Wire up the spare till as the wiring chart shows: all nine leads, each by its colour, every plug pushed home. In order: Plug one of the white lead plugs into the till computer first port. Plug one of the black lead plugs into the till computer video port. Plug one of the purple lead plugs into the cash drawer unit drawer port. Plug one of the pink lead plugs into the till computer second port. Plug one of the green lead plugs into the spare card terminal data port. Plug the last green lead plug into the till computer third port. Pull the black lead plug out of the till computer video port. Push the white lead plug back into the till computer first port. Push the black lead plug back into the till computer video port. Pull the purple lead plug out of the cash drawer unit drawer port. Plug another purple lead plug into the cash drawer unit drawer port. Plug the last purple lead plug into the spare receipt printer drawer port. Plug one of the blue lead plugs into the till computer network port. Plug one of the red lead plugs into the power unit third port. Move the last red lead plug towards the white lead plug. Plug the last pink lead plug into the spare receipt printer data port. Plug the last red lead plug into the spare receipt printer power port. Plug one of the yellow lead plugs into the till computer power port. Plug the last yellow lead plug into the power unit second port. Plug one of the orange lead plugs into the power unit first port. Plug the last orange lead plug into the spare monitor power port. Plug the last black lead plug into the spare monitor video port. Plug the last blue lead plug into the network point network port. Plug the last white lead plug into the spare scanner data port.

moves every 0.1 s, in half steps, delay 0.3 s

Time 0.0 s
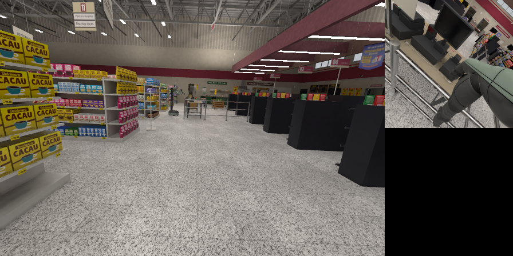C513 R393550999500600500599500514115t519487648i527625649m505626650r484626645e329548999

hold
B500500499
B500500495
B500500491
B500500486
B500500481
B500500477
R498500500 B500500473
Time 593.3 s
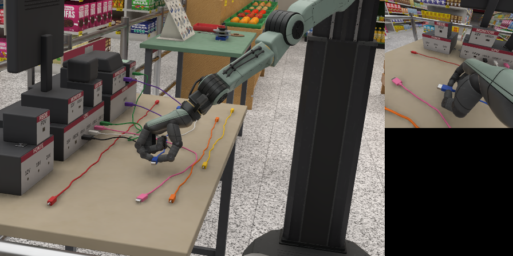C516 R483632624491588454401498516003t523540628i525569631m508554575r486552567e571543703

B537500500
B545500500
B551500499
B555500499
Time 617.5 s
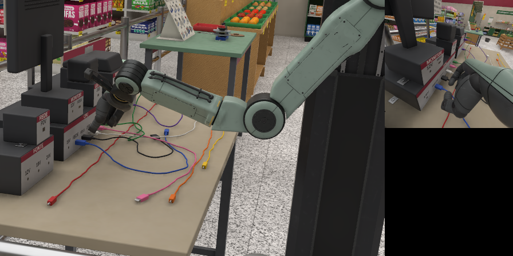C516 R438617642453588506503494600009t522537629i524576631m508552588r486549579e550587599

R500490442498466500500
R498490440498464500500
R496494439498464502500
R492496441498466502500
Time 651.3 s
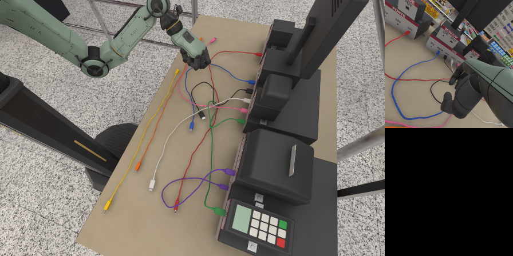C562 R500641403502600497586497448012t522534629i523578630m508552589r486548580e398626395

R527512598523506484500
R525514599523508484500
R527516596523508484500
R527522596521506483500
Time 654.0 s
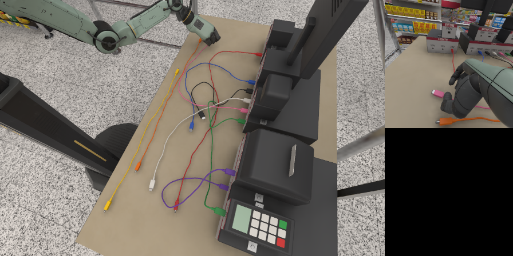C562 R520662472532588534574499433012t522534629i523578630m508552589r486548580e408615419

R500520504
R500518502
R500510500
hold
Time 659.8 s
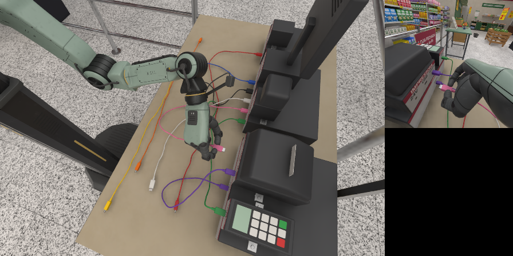C562 R516636302544587480461499408004t524540628i525570631m508554576r486551567e419613367

Rt502516492i503484491r500501499
Rt502512494i502488493m500500498r500501498
Rt501508496i498491494m500500499r500501499
Ri494490494
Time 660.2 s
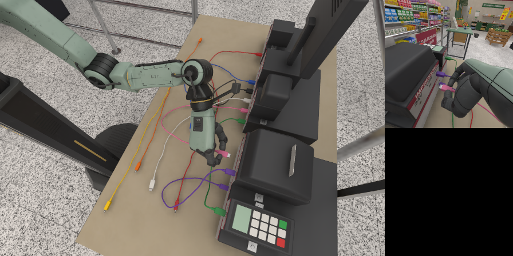C562 R519638300545587479461498408004t524540628i525570631m508554576r486551567e422611365

Ri499491495m500500501r500500501
hold
hold
R508502499502510500500
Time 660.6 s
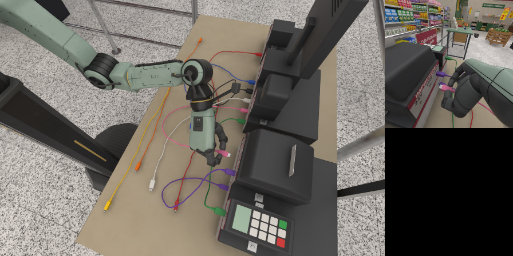C562 R519638300545587479461498408004t524539628i525570631m508554574r486552566e422611365

R516504497502520502500
R520502497500520504500t501510496
R518500497500518504500
R514500497t501509496
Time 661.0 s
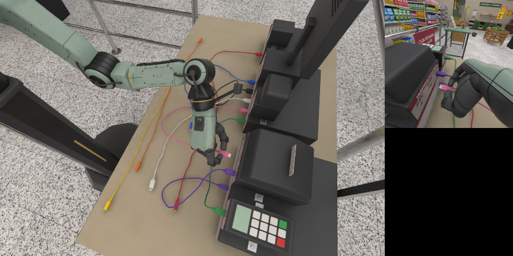C562 R520638300544587478456499410004t524539628i525570631m508554575r486552567e423610365

R510498495502504500500t501510496
R508498495
R508500497t501509496
R508500497
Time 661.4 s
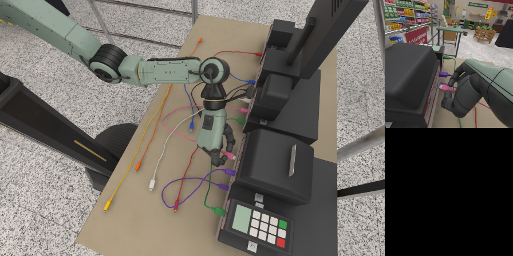C562 R524639299539588474447498415004t524539628i525570630m508554575r486552567e432602364

R506498498
hold
R500500500
hold
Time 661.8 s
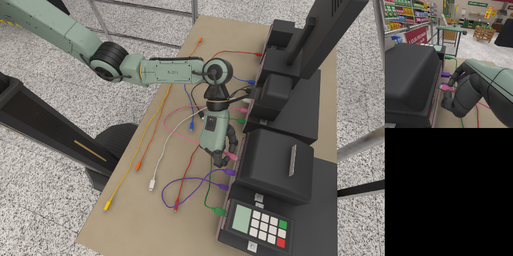C562 R526638298539588474446499416004t524540628i525570630m508554575r486552567e434599363

hold
hold
hold
hold
R498500500
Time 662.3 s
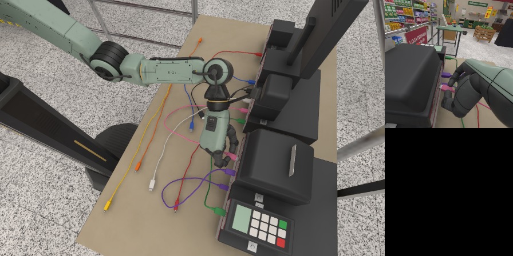C562 R526638298540588474446499416004t524540628i525570630m508554575r486552567e434599363

hold
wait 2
R494500502
R488500505
R493498509
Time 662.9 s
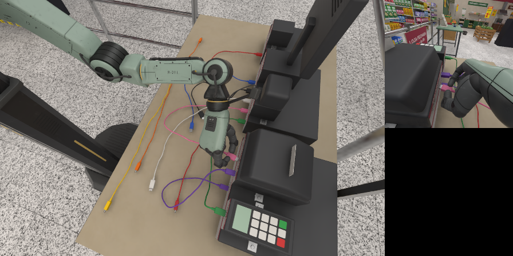C562 R526638298540588474446499416004t524539628i525570631m508554575r486552567e434599363

R499498508
R502500504
R504500500
R506498498
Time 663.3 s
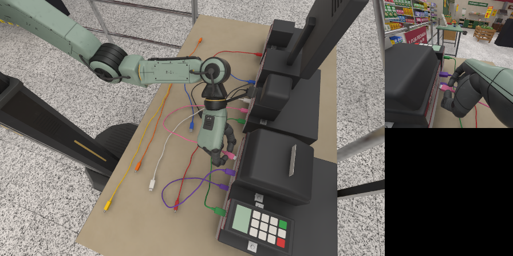C562 R524638299540588474447499415004t524539628i525570631m508554575r486552567e432601364

R504498498
R504498500
R504500500
R504500500
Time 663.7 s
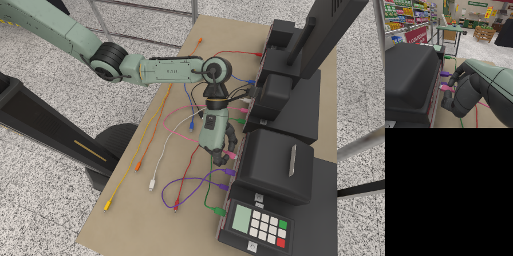C562 R525638299540588474446499416004t524539628i525570631m508554575r486552567e433600364

hold
hold
hold
R498500498500496500500
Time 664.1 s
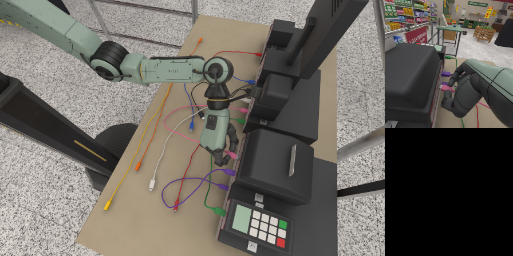C562 R526638299540588474446499416004t524539628i525570631m508554575r486552567e434599364

R500498494498490500500
R499496492498488500500
R499496492500488502500
R502498494500490500500
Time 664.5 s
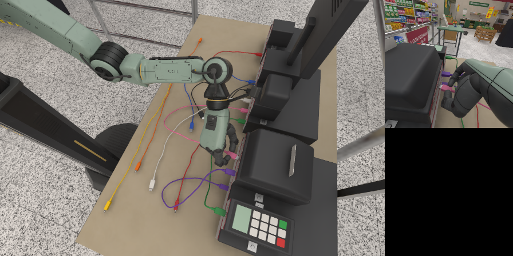C562 R526638299540588475448499414004t524539628i525570631m508554575r486552567e433600364

R504500496t501510495
R506500496500498500500t502512495i502489494
Rt502515493i502487492
R508500495t503517492i503485491
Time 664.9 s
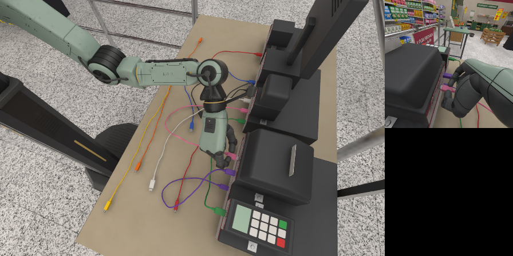C562 R526638298542588478456498410004t524539628i525570631m508554575r486552567e431602363

Rt503519491i503483490
R510498495t504520489i503481488
R512500497t504519490i500480487
R510500497t506520490i502480488
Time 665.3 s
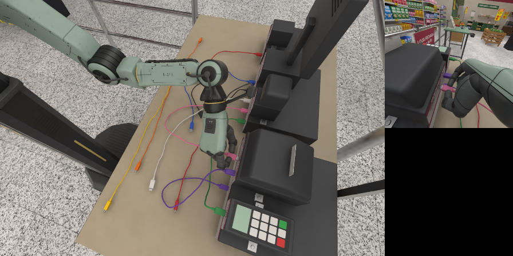C562 R526638297541588478456498410003t523540628i528570631m508554575r486552567e431602363

R510502497
R510500495
R510500493
R512500493
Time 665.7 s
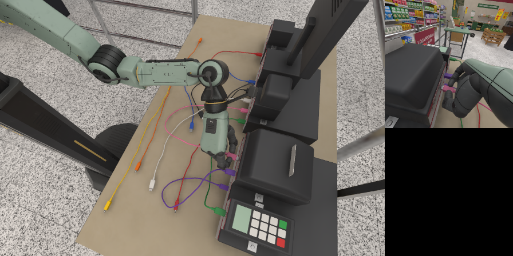C562 R527638297542588478456498410004t522540628i524571631m508554575r486552567e431601363

hold
R512500495
R512500493
R512500493
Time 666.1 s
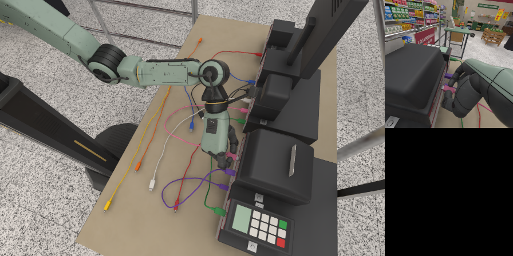C562 R527638297542588478456498410004t523540628i524570631m508554575r486552567e432601362

hold
hold
hold
hold
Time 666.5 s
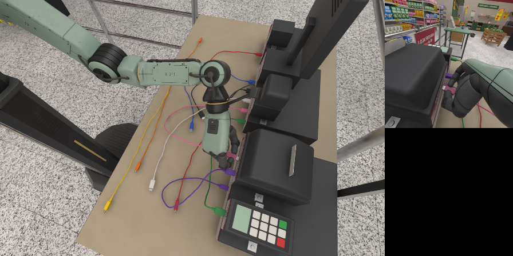C562 R528638297542588478456498410004t524540628i524570631m508554575r486552567e433600362

R502498498
R496498500
R490500503
R482500505t502517491i503485491
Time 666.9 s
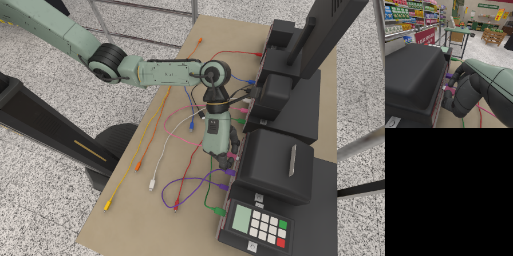C562 R528638297542588478456498410004t524539629i524570631m508554575r486552567e433600362

R469498512t502513493i502489493m500500499r500500499
R459498517t502509495i502492496
R473500512t502510495i502491495
Rt501513494i502489494m500500501r500500501
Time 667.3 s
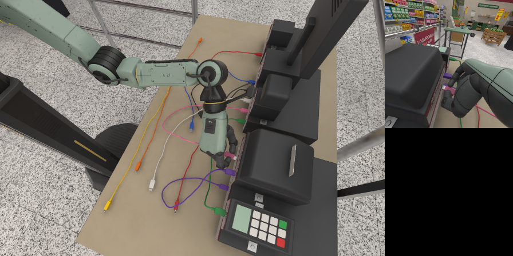C562 R525638298542588478456498410004t525539629i524570631m508554575r486552567e431603363

Rt501512494
Rt501509496i501492496
hold
R486498501
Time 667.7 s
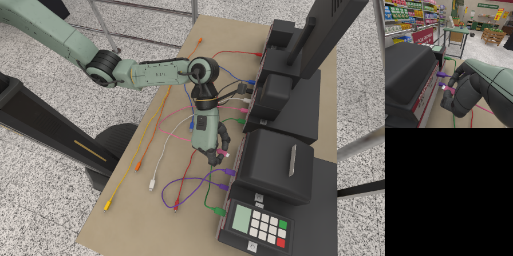C562 R521637300542588478456498410004t525539629i524570631m508554575r486552566e426607365

R450500503
R420506505
R408518500t501511495i502491495
R409532494500498500500t501513493i502489494
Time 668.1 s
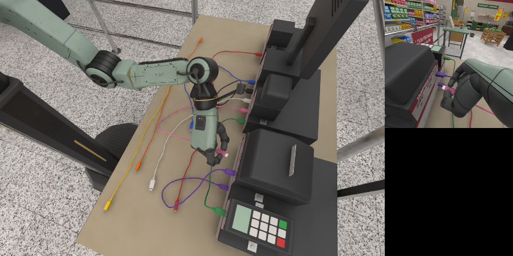C562 R518637300542588478456498410004t525539629i524570631m508554575r486552567e425608365

R413544490t501516492i503487492
R417548488t501518491i503485491
R423552487t502520489i504483489
R429552489500500500500t502521488i503481488
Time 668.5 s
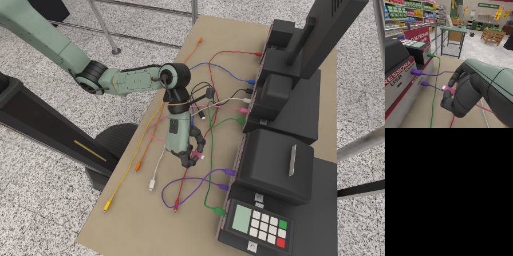C562 R498642299542588478457498410004t525539629i524570631m508554575r486552567e409620367

R437550488t502519490i504484491
R445548490t501516491i503486492
R455546491500500502500t501517491i502484491
R466544494t501513493i502488494m500500499r500500499
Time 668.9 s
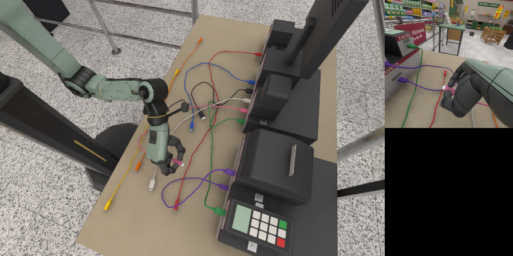C562 R482654296542588479457499410004t525540629i525570631m508554575r486552567e392628370

R474540494t501510495i502491496
R482534497t500509495i501492496
R488528499r500500501
R494520498m500500501
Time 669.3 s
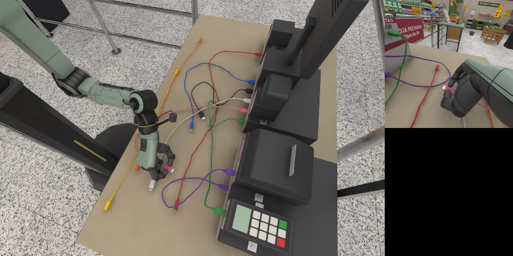C562 R473664294542588479458499409004t525540629i524570631m508554575r486552567e383631372

hold
R498504500500500500500t501510495
Rt501512494i502490494
Rt501514493i503488493r500499500
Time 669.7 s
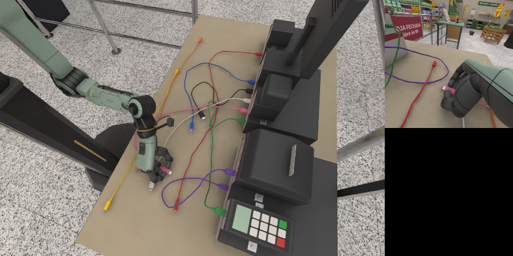C562 R470669294542588479458498409004t525539628i524570631m508554575r486552567e380631373

R500500500t501516492i503486492
Rt501517492i503485492
Ri502484492
Ri501484491
Rt501513494i499487492
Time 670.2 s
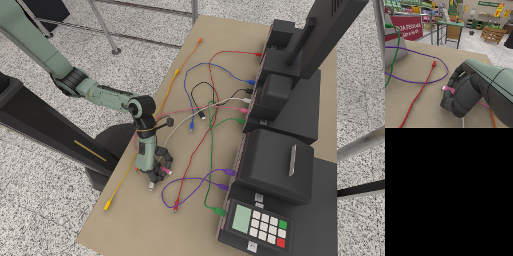C562 R470669294542588479457499409004t525539628i526570631m508554575r486552567e380631373

Rt500504498i497494496
Rt501499500i497501500
Ri499501500
Rt501499500i500502500
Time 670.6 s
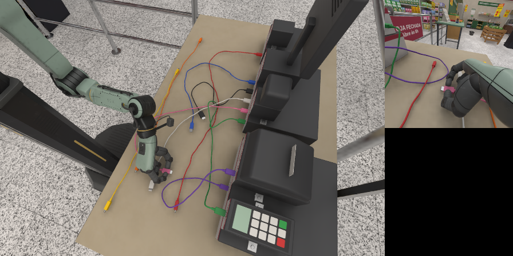C562 R470669294542588479457499410003t524540629i531569632m508554575r486552567e380631373

Rt500498500i500502500
Rt500496500i500504500
Rt499492500i498509499m500499504r500499503
Rt499495500i498507499m500498508r500499506
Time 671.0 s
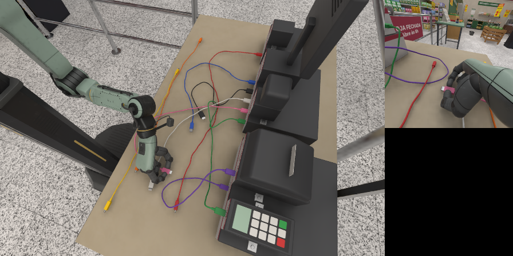C562 R470669294542588479458498409005t525539629i528571631m508554575r486552567e380631373

Rt498498500i497504499m500498509r500499507
Rt498501500i497500500m500499509r500499507
Rr500499506
R500498500m500500504r500498505
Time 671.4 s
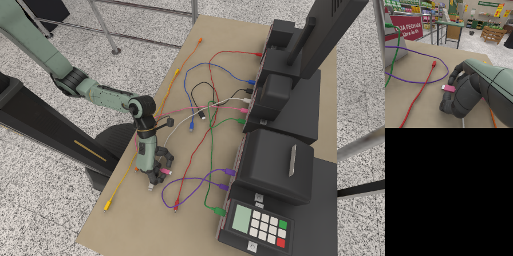C562 R470669294542588479458499409014t524533628i526579630m508553579r486551570e380631373

R500492500t500501500r500499503
R500484498
R498474498
R494468502
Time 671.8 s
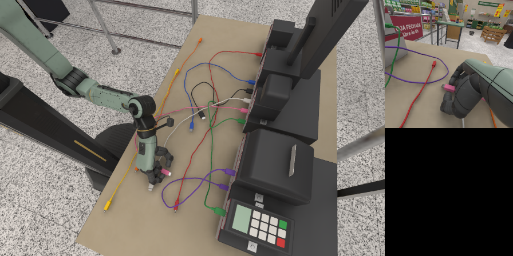C562 R470669294542588479458498409013t522533628i523579630m508552588r486549578e380631373

R471468512
R447472520
R461482513
R486494503
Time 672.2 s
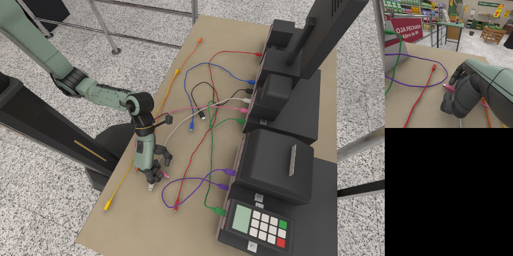C562 R470664294542588479458498409012t522534628i523579630m508552589r486548580e380631373

hold
hold
hold
hold
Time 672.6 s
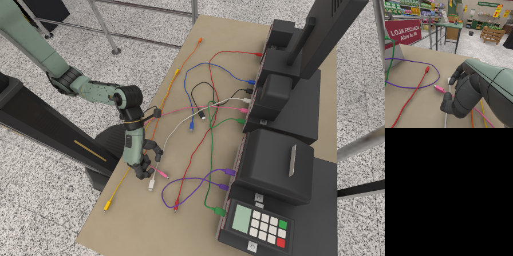C562 R462659296542588479458499409012t522534628i523579630m508552589r486548580e374633376

R498498502
R500500504
hold
R500500500
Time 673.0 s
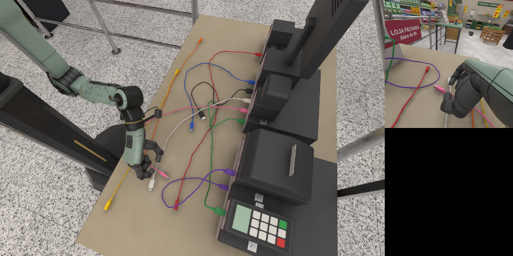C562 R462660296542588479458499409012t522534628i523579630m508552589r486548580e374633376

hold
hold
R513506485500512500500
R526514472500524500500
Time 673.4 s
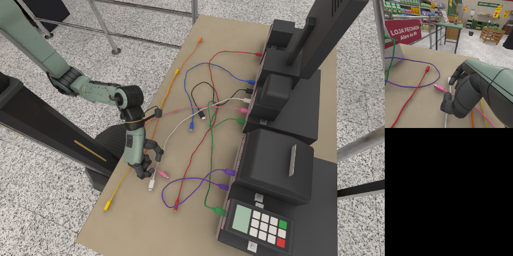C562 R462660297542588479458498409012t522534628i523579630m508552589r486548580e374633376

R530522472500528500500
R524526476500526500500
R515526485500520500500
R508524493500514500500
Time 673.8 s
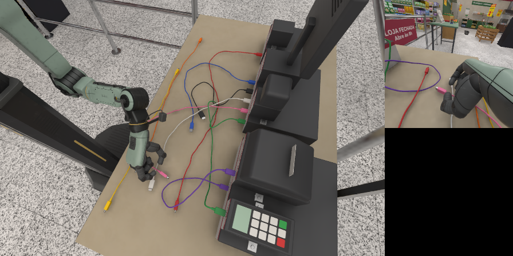C562 R465661293540588475449499414012t522534628i523579630m508552589r486548580e379631373

R504522498500508500500
R500518500
R492512505
R483508511
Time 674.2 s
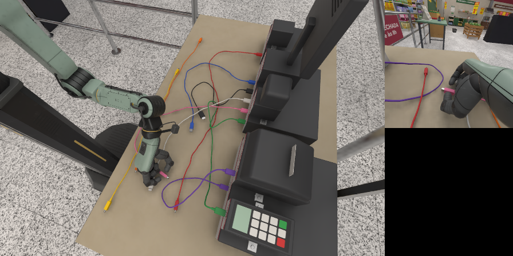C562 R469667289535588469436499423012t522534628i523579630m508552589r486548580e388629370

R487506509
R494508502m500501501
hold
Rt498499501m499501501
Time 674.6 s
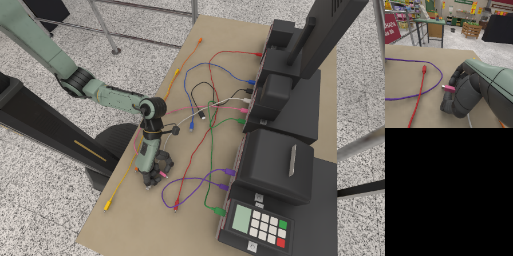C562 R468670290535588468435498424012t523534628i524578630m508552589r486548580e387629371

Ri499500500
hold
R498504500
R490484507
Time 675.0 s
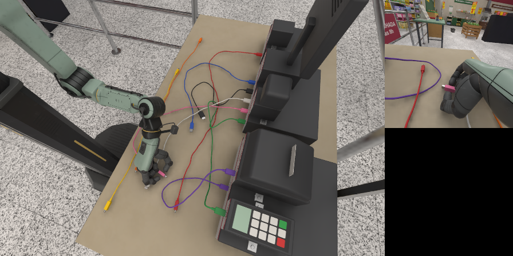C562 R467670291535588468435498424012t523535628i524578630m508552589r486548580e386629371

R481460513t498499501
R469452522
R464460525t501500500
R477478516m501500500
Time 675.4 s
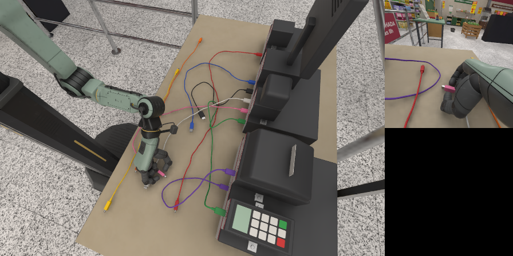C562 R466668291535588469435499424013t522534629i523579630m507553590r486548580e386630371

hold
hold
hold
hold
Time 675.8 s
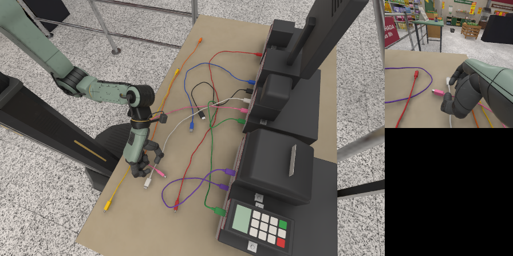C562 R460660295535588469435499424013t522534629i523579630m508553590r486548580e380631374

hold
hold
R500500500
hold
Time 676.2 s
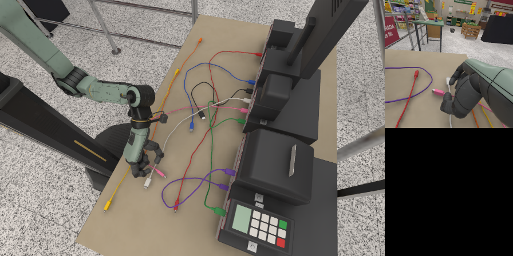C562 R460660295535588469435499424013t522534629i523579630m508553590r486548580e380631374

hold
hold
R502502498
R513516489500502500500
